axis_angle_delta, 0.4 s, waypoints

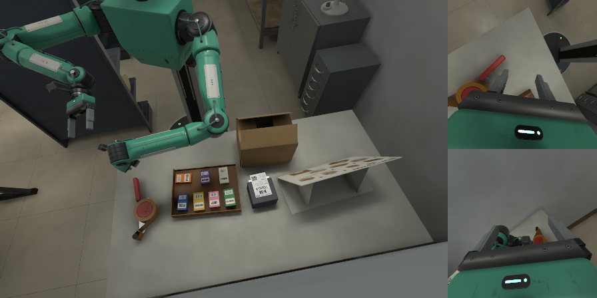R 628 -15 450, 86 41 -31, 24 -85 -46, 110. L 598 76 207, -25 -31 -92, -96 23 18, 60. Base. Camera 878 674 1066, -46 -23 -86, -34 94 -7

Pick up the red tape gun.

right position: 0.0 0.0 0.0
left position: 6.1 -1.8 -5.5; rotation: 0.39 -0.50 -0.77 29.4
base: 0.0 0.0 0.0
